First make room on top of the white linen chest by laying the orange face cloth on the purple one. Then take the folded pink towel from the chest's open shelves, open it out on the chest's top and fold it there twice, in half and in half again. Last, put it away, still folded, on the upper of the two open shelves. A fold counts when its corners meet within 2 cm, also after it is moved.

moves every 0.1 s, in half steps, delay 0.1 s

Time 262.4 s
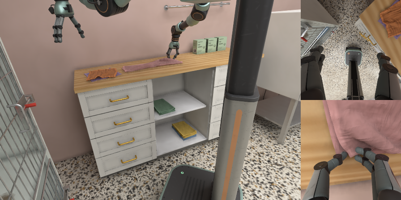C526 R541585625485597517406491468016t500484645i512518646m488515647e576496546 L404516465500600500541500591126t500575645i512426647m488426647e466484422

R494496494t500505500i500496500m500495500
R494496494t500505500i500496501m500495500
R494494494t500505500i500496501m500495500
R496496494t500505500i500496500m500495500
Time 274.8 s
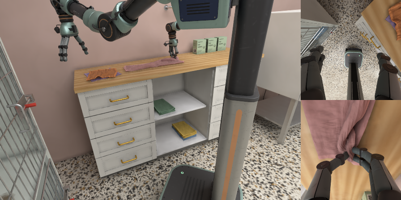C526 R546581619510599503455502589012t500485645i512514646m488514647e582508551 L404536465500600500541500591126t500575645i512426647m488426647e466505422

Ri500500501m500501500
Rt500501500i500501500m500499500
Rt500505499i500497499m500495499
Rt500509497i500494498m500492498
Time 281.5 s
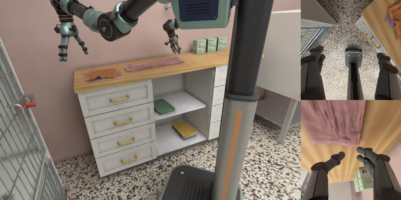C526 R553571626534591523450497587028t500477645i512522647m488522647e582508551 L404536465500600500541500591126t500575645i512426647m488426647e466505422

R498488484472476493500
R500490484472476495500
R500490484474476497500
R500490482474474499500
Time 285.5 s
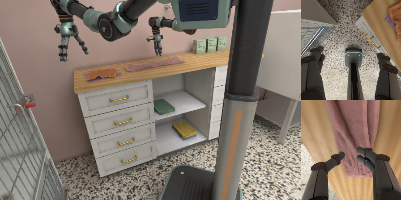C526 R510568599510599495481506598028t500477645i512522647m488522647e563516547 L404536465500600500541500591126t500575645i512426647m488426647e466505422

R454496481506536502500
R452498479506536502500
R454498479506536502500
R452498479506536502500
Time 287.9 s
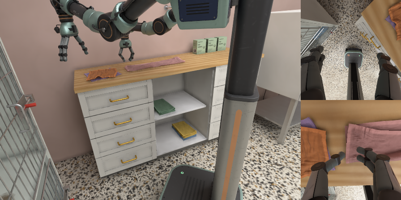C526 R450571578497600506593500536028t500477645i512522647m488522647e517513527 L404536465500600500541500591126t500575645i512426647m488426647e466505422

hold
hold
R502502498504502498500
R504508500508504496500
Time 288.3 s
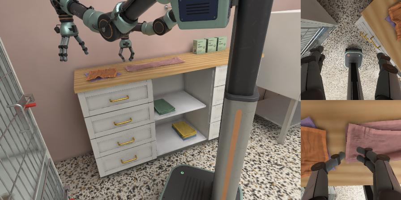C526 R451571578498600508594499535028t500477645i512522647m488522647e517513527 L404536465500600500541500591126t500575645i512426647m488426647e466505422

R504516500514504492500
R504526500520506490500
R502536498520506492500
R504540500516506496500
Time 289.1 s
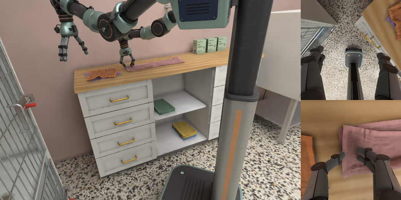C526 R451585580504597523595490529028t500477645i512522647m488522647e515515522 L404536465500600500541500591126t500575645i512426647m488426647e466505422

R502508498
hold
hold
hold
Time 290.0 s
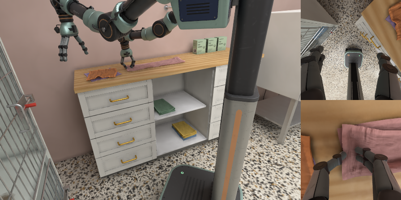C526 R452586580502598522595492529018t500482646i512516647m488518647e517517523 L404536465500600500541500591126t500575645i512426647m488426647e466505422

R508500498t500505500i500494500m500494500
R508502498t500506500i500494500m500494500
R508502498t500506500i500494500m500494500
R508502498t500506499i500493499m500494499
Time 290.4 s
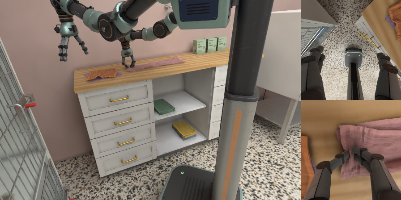C526 R453585580502598522595492529006t500489646i512510648m488513647e518517523 L404536465500600500541500591126t500575645i512426647m488426647e466505422

R508502498t500507499i500493499m500493499
Rt500502499i500493499m500498499
R506500498t500503499i500495499m500498499
R510492498t500514494i500489495m500489496
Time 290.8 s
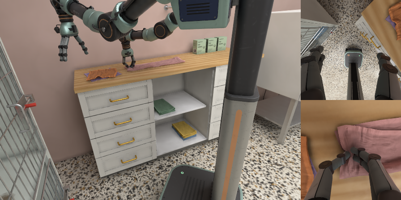C526 R454585580502598522595492529003t500489647i512506648m488512647e518518523 L404536465500600500541500591126t500575645i512426647m488426647e466505422

R516480500t500525486i500481489m500481491
R524462503t500532479i500475485m500475487 L502498498
R530448505t500530480
R526454505
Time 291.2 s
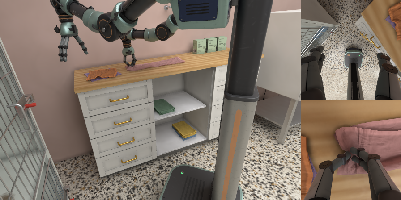C526 R457580581502598522595492529000t500492645i512506647m488508646e524522524 L404536465500600500541500591126t500575645i512426647m488426647e466505422

R518468500t500529481
R510482500i500476486
hold
hold
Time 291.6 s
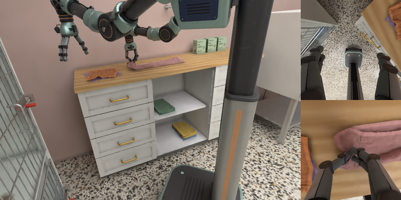C526 R460575582502598522595492529000t500492645i512506647m488508646e526523525 L404536465500600500541500591126t500575645i512426647m488426647e466505422

R500498496
hold
R502494496
R508486500
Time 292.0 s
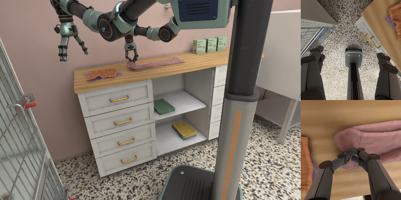C526 R460575582502598522595491529000t500492645i512506647m488508646e525523525 L404536465500600500541500591126t500575645i512426647m488426647e466505422

R516474504498500498500
R530456511494498496500
R544440517490498496500
R559436523490500494500
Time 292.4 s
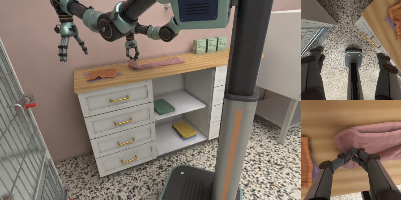C526 R464568584504598519595490530000t500492645i512506647m488508646e529522529 L404536465500600500541500591126t500575645i512426647m488426647e466505422

R573438528492498492500
R583452530494498494500
R589464530496498494500
R591472532496500492500
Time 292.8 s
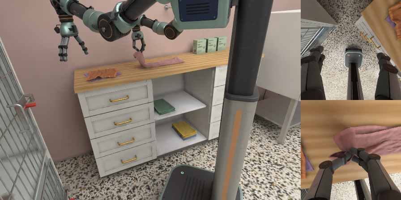C526 R480557591508599514594488532000t500492645i512506647m488508646e540520538 L404536465500600500541500591126t500575645i512426647m488426647e466505422

R593480532498500492500
R593488532498498492500
R593498532498498488500
R593512532500500482500
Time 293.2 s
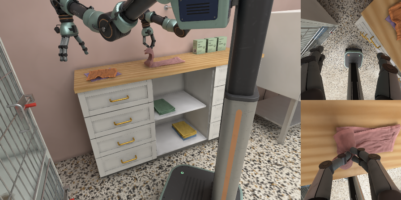C526 R500554598514598513593483533000t500492645i512506647m488508646e556517546 L404536465500600500541500591126t500575645i512426647m488426647e466505422

R589528530502500478500
R583536528503500476500t500529482
R579540526503500476500
R569540524504500480500
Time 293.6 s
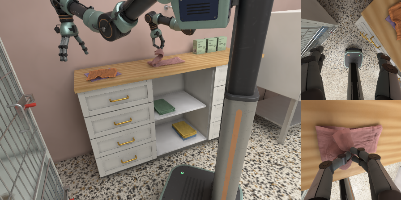C526 R519560606529595514589468533000t500493645i512506647m488508646e564517547 L404536465500600500541500591126t500575645i512426647m488426647e466505422

R560534519504500484500
R554532515504500486500
R548532513502500488500
R536526509502500490500
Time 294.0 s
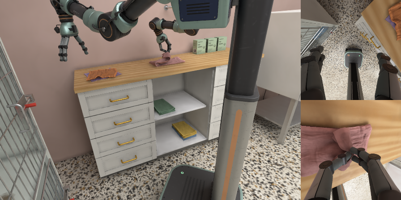C526 R532568610540590516584457532000t500493645i512506647m488508646e567518546 L404536465500600500541500591126t500575645i512426647m488426647e466505422

R522516504502500494500
R510506500
hold
hold
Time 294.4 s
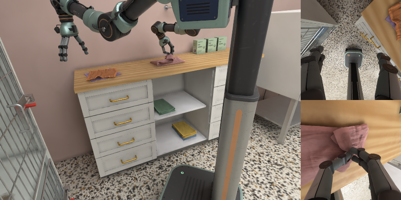C526 R536572612544588517582453532000t500493645i512506647m488508646e568518546 L404536465500600500541500591126t500575645i512426647m488426647e466505422

hold
R510502500502500496500
R520508506504500492500
R530514511504500488500
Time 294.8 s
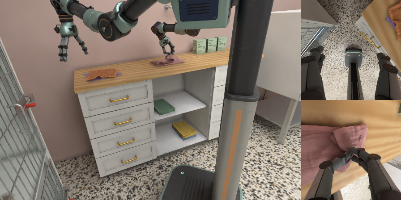C526 R538573613546587518581450531000t500493645i512506647m488508646e567519545 L404536465500600500541500591126t500575645i512426647m488426647e466505422

R536518513506500486500
R536522511506500486500
R532522509504500488500
R522520506504500490500
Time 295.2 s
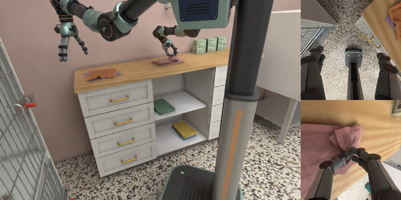C526 R546578616554581520576442529000t500493645i512506647m488508646e566520544 L404536465500600500541500591126t500575645i512426647m488426647e466505422

R516516504504500492500
R510508500
R504500498502500498500
hold
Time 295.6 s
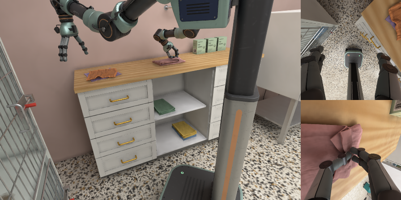C526 R548581617557579522574439528000t500493645i512506647m488508646e565521543 L404536465500600500541500591126t500575645i512426647m488426647e466505422

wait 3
Rt500526483i500476487m500479489
Rt500515491i500488493m500489494
Rt500495498i500506498m500505499
Rt500484501i500516500m500514501
Rt500481502i500517501m500515501
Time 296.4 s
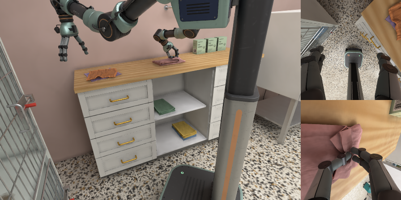C526 R548581617558579522574438528007t500488643i512512646m488514646e564521543 L404536465500600500541500591126t500575645i512426647m488426647e466505422

Rt500483502i500513501
Rt500488501i500505500m500504500
Rt500491501
R500498496
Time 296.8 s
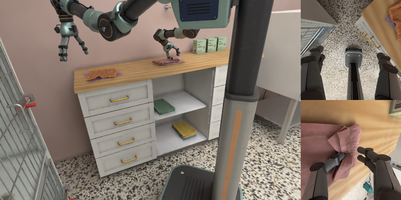C526 R548580617558579522574438528032t500474645i512523647m488524647e564521543 L404536465500600500541500591126t500575645i512426647m488426647e466505422

R496496496498500502500
R492496494498500504500
R488494494498500506500t500496501
R488492494498500506500t500497501
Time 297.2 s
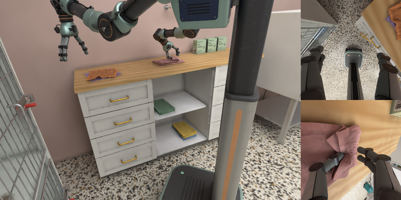C526 R546580617556580521575440529033t500473645i512523647m488524647e564521544 L404536465500600500541500591126t500575645i512426647m488426647e466505422

R488492494t500498501
R490492494500500504500t500499501
R490492494498500506500t500500501
R494492494t500501501
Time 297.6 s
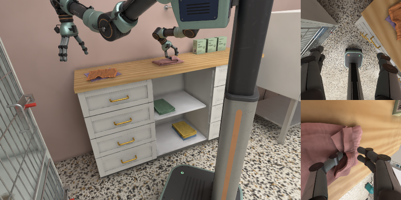C526 R543579616553583520577444530034t500472646i512523647m488524647e564520544 L404536465500600500541500591126t500575645i512426647m488426647e466505422

Rt500502500
R500496496t500503499
Rt500503499
hold
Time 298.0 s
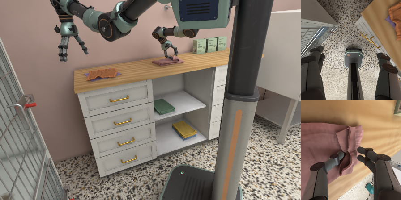C526 R543579616552583520577444530032t500475646i512523647m488524647e564520544 L404536465500600500541500591126t500575645i512426647m488426647e466505422

hold
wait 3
R508498500
R514500502
R520500504
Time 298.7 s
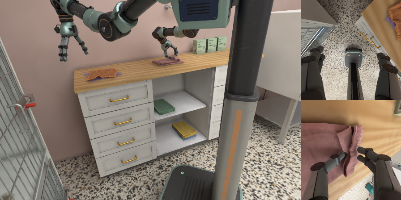C526 R544579616552583520577444530031t500476646i512523647m488524647e565520544 L404536465500600500541500591126t500575645i512426647m488426647e466505422

R522496504
R524492505
R524490505
R526488509
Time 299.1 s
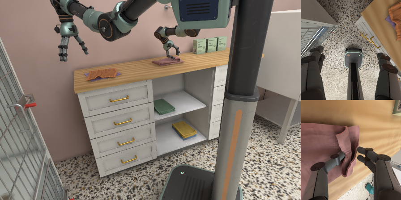C526 R549578618552583520577444530031t500476646i512523647m488524647e569519545 L404536465500600500541500591126t500575645i512426647m488426647e466505422

R526490509
R528492509500500502500
R528494509
R530496511500500504500
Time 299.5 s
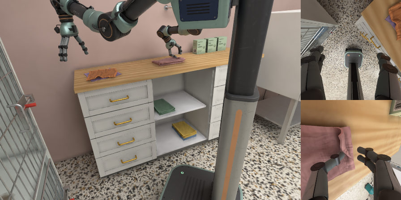C526 R553577620552583520578445530031t500476646i512523647m488524647e573516547 L404536465500600500541500591126t500575645i512426647m488426647e466505422

R530498509
R530498509498500504500
R528498509498500504500
R524490509498500506500
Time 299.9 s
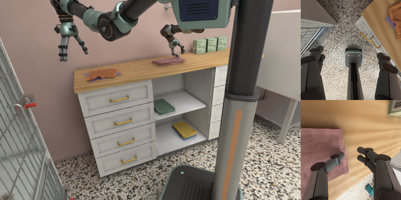C526 R560577623550585519579447530031t500476646i512523647m488523647e577513549 L404536465500600500541500591126t500575645i512426647m488426647e466505422

R518482504498500510500
R512468500496500514500
R504456496494500516500
R490452492490498518500
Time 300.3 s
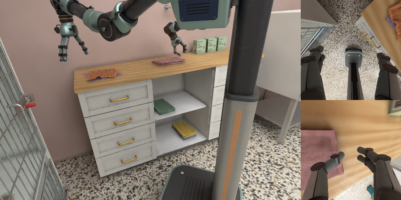C526 R562573625543589516583454532031t500476646i512523647m488523647e585506551 L404536465500600500541500591126t500575645i512426647m488426647e466505422

R476452485484496520500
R461460477478494517500
R451470473478494515500
R457482475482494512500
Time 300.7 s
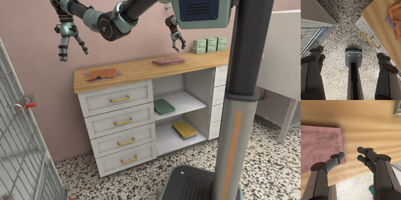C526 R554564621529596504587472541031t500476646i512523647m488523647e584502554 L404536465500600500541500591126t500575645i512426647m488426647e465505422

R474490483488496506500
R488494490
hold
hold
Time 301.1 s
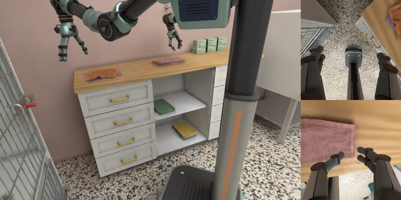C526 R550563619527596499587477544031t500476646i512523647m488523647e581503554 L404536465500600500541500591126t500575645i512426647m488426647e466505422

hold
R502496498
R502488498e494494500 L502490496e498490500
R502476496e496480500 L502476496e498476500
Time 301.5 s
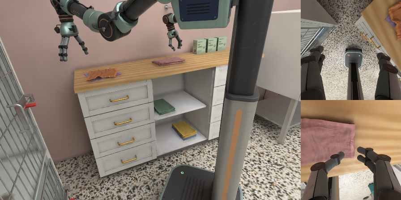C526 R550562619527596499587477544031t500476646i512523647m488523647e580502554 L404535465500600500541500591126t500575645i512426647m488426647e466504422

R502462496e496466500 L502462496e498460500
R502450494e496458500 L502452496e498452502
R502440494e498452502 L502442496e496446502
R502444496e496456502 L502446496e496448502
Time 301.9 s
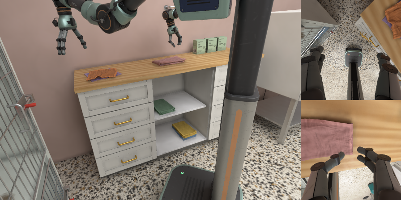C526 R550553619527596499587477544031t500476646i512523647m488523647e581493554 L404526465500600500541500591126t500575645i512426647m488426647e465495422

R502452498e494458500 L502452498e498450502
R502456496e494460500 L502458498e498454500
R502458496e494462500 L500458498e498456500
R502458496e494462500 L500458496e498456500
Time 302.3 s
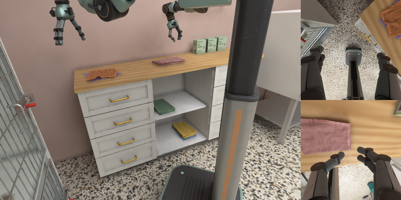C526 R550543619527596499587477544031t500476646i512523647m488523647e581484554 L404516465500600500541500591126t500575645i512426647m488426647e465486422

R502456496e494460500 L502456494e498456500
R502454496e494460500 L502458496e498456500
R502460494e494464500 L502464496e500458500
R502474496e490472498 L502474496e500464500
